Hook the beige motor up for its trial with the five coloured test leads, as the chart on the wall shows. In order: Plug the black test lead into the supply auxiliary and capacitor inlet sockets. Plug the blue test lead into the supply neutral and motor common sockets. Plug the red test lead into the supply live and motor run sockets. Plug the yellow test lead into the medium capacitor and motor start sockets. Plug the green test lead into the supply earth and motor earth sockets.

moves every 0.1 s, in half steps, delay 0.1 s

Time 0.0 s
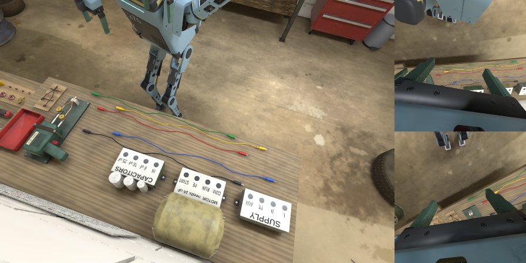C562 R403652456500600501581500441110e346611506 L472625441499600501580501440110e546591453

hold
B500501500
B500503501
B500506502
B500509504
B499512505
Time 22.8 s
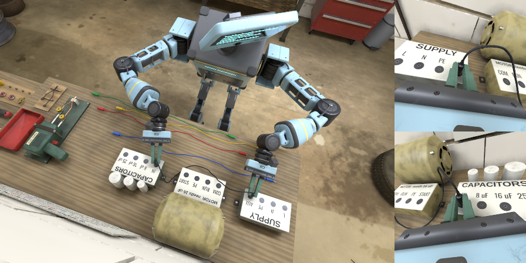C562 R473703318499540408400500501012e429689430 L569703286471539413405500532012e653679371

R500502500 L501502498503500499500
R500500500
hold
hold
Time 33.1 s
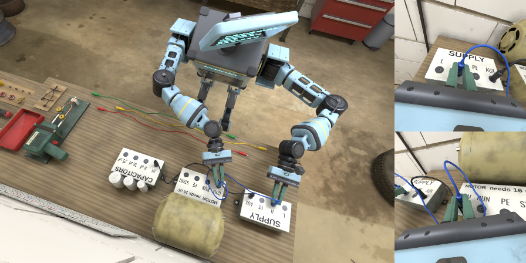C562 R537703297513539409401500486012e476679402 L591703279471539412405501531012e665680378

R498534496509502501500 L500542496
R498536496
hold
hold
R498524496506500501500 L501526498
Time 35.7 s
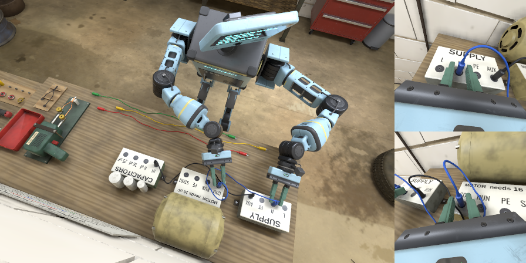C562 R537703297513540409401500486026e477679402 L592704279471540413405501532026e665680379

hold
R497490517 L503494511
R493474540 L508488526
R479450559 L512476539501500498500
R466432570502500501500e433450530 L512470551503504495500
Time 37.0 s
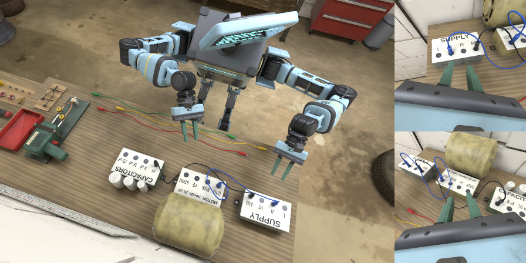C562 R505675333516565425407485467029e442655426 L592690303468566432423524559029e670670385

R387480570530480524500 L475488546518526466500
R382486570531480525500 L475488546516526465500e461478475
R381490572531478525500 L474492545516526465500
R379494571531478525500 L471496545518526466500
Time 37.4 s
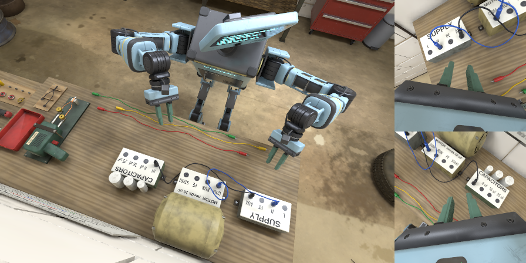C562 R481670348512582444417477449029e432653437 L587687313476582448445533577029e663666380

R378500570531480525500e477498540 L472498544518526466500
R376506568531480525500e479496539 L470502543518526466500
R376512568531480525500e480500537 L470508543518526466500
R377518567531480525500 L471512541516526465500
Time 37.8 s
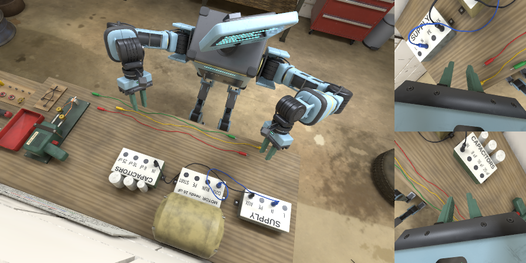C562 R454670364503594465431476432029e426653446 L580686323489592463470532590029e652660376

R377524567530478527500 L470518538516526465500
R378532565529478526500 L471522537518524466500
R379542563530480524500 L475530534518524466500e442476489
R384552559531480525500 L478534529518526466500
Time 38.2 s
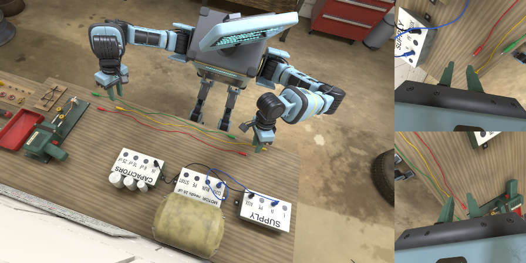C562 R428675378488598486448481417029e422656454 L574690332507597476497525597029e640655371

R393566555530480527500e479524532 L483538525518526466500
R403578550529480526500e478528533 L488542521517526468500
R421590539526484522500e480534530 L492544514515522471500
R444594528522486518500 L495542509511518477500
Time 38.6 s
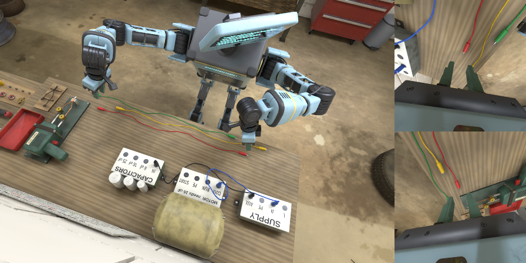C562 R405689391470595504464493407029e417662461 L570698338527595485521510597029e628654369

R469580514512492512500 L500538504507512483500e475502495
R488558505504496505500 L501530503503508490500e485490503
R498530503 L501516503e494490503
R499510502 L500506500
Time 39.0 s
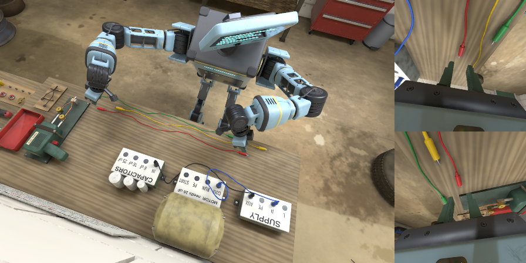C562 R397706395461592512471500404029e414668464 L569706339539591487531500595029e622654367

hold
hold
R502522497500502500500 L502524497500498500500
R502546497 L506546494500496500500
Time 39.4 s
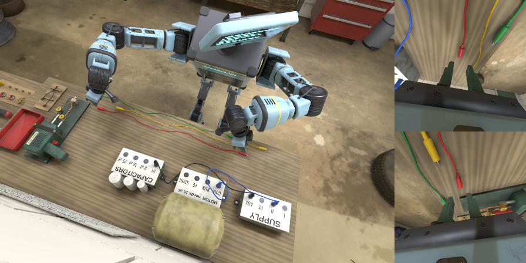C562 R396707395462592512471500404029e414668465 L569707339539591487532500595029e622654368

R500560496 L504558493
R499556497 L500556496
R500542500 L500544500
R500526500 L502528501
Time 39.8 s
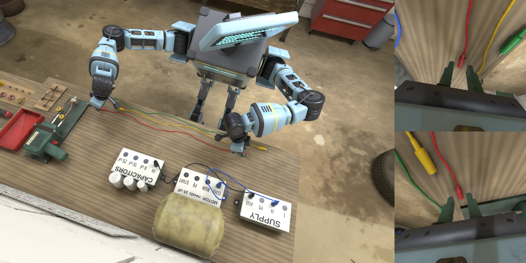C562 R397718394462591512470500405029e413673464 L570718338539591488530500595029e622659365

R500514500 L500514500
R500508500 L500508500
R500506500
R500506500500502500471 L500508500502500501471
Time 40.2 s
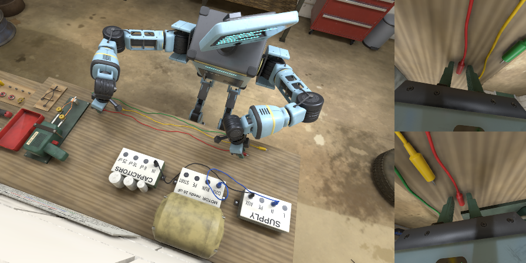C562 R397722394461591512470500404029e413674464 L570721338539591487530500595029e622661365

hold
hold
hold
hold
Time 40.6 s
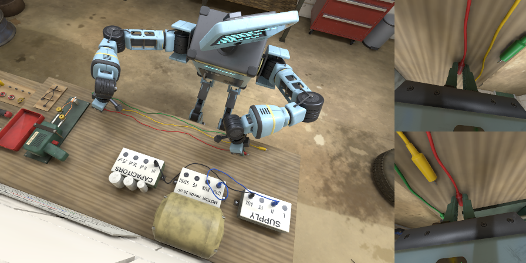C562 R397722395461591512470500405012e413674465 L570722339539591488530499595012e623661365

hold
hold
R499486497 L499496495
R500460496 L500482496
R508426495 L502460497499498502500
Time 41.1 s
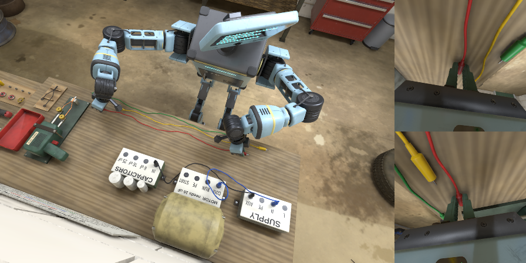C562 R397721395461591512470500405012e413674465 L570721338539591488530499595012e623661365

R517400494497502498500 L504446498497494505500e509472512
R532388489488508493500e514454488 L505438496491488516500e525468517
R545388483482516487500e517452487 L507436492489482523500
R561392476475520483500e518456485 L509436489485478529500
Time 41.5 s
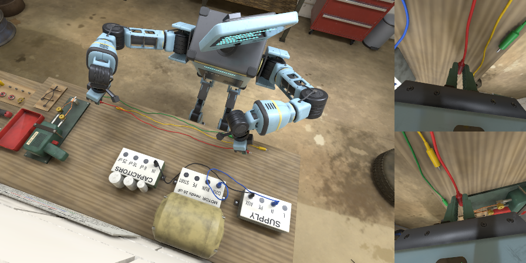C562 R400701393464593509467497406012e415667463 L570711337534593487525504597012e626656367

R572402468471522483500 L511442486484476530500
R582412463471522483500 L515444483484476530500
R593420457472522481500 L517446480483476532500
R600430452472522481500 L521450475483476532500
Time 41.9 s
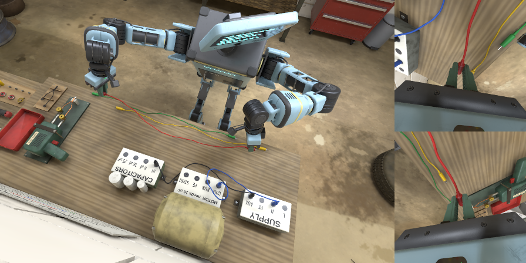C562 R416679386476597495451483414012e419658458 L573697334516597481505519598012e636652371

R604440450469522482500 L526452471484476530500
R608452447469522482500e526472476 L528458468484476530500e550522513
R610460444469522482500e527472474 L532462465483476532500e550530513
R612468441470524480500e528478468 L535468460483476532500e549536511
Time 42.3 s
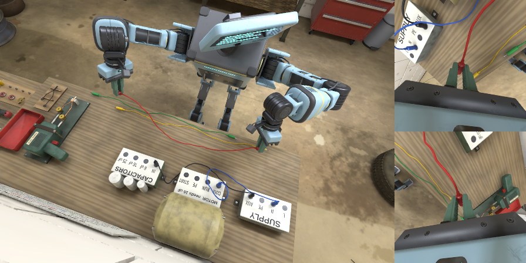C562 R438666375487596476435473429012e425651452 L578687328498595470481529594012e648654375

R614476440470522480500e529482466 L538472455484476530500e546534513
R614486437469522482500e529492459 L537482452484476530500
R612490436469522482500e530504448 L537486452483476532500
R610496435470522480500 L537492450483478532500
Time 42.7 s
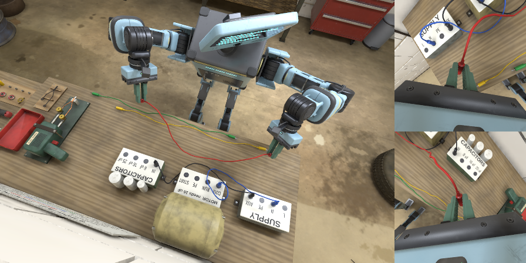C562 R463660362494590456420470449012e431647444 L587681318483589457457533584012e658661378

R610504432470522480500e538510443 L536498447484478530500
R606512430469524482500e544518438 L534502446484476530500
R603518428469524482500 L532508447483476532500
R601524427470522480500 L530514446483476532500
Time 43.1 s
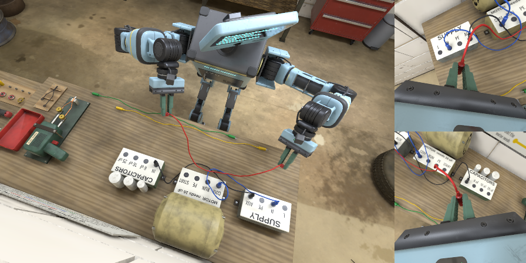C562 R487661347496578438409472470012e440649431 L595680307472577443436529571012e666667382

R597530427470522480500 L528516445483476532500
R589542425469524482500 L523522446484476530500
R583548422469524482500 L518526446484476530500
R576556419469522482500 L514530445483476532500
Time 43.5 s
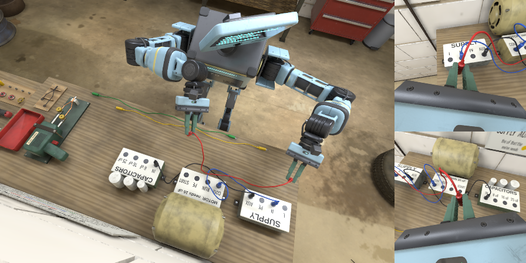C562 R508668331494563423402482492012e453653419 L601684295468562429418519554012e671674385

R564566419471522483500e571538451 L511530446483476532500
R549576420472522484500e569542457 L506532450485480526500
R536578424476518486500e565552461 L501534454487484522500
R521574433484512491500e553556469 L497532461494488515500
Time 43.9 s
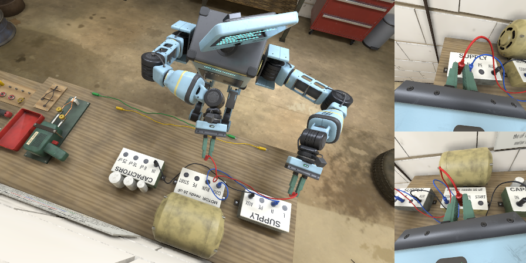C562 R523682313488546412401495511012e469661408 L604691283469546417407506537012e672680385

R507564448e537542480 L495526469498494508500
R496550463e524532486 L494520478
R494534475 L496516486
R495518488 L498510492
